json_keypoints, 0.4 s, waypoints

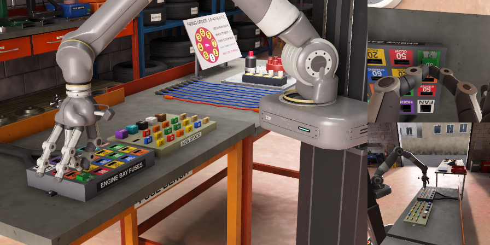R 599 -248 58, 4 2 -100, 92 38 4, 0, tips 0 -11 176, 30 113 167, 0 8 178, -30 112 166. Base. Camera 1146 989 563, -55 -79 -29, -82 58 -2
{"arm": {"points": [594.6, -250.3, 178.2, 589.6, -252.1, 57.9, 608.1, -244.5, 58.7], "thumb": [0.0, -11.4, 175.6], "index": [30.3, 112.7, 166.8], "middle": [0.0, 8.1, 177.9], "ring": [-30.3, 112.0, 166.3]}, "base": [0.0, 0.0, 0.000]}

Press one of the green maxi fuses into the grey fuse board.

{"arm": {"points": [592.4, -250.9, 167.4, 587.5, -252.8, 47.1, 606.0, -245.2, 47.9], "thumb": [0.0, -10.0, 174.5], "index": [30.3, 115.7, 164.5], "middle": [0.0, 4.4, 176.4], "ring": [-30.3, 108.7, 169.6]}}
